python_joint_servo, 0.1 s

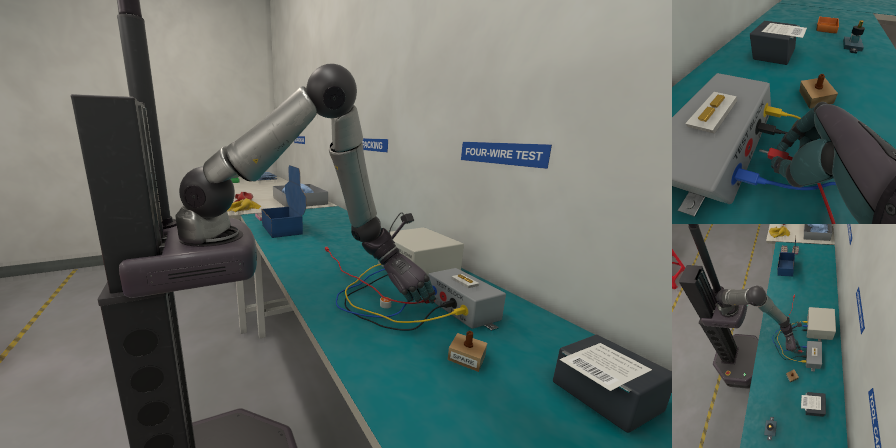R joints 31 54 25 112 60 -53 14, 555 -181 44, 55 -2 -84, -5 -100 0, 0, tips 15 37 124, 16 58 125, 7 45 63, -10 42 56, -22 42 51. Torso joints 680. Base. Camera 46 -779 444, 38 89 -27, 92 -39 1
arm.servo_j([0.539, 0.934, 0.437, 1.952, 1.048, -0.917, 0.244])
arm.gripper.move(0.000)
arm.move_thumb(0.015, 0.037, 0.124)
arm.move_index(0.016, 0.058, 0.125)
arm.move_middle(0.007, 0.045, 0.063)
arm.move_ring(-0.010, 0.042, 0.056)
arm.move_little(-0.022, 0.042, 0.051)
torso.move(0.680)
base.move(0.000, 0.000, 0.000)

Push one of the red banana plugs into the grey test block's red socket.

arm.servo_j([0.540, 0.931, 0.436, 1.948, 1.049, -0.908, 0.230])
arm.move_thumb(0.017, 0.055, 0.117)
arm.move_index(0.019, 0.040, 0.118)
arm.move_middle(0.007, 0.044, 0.063)
arm.move_little(-0.021, 0.042, 0.051)
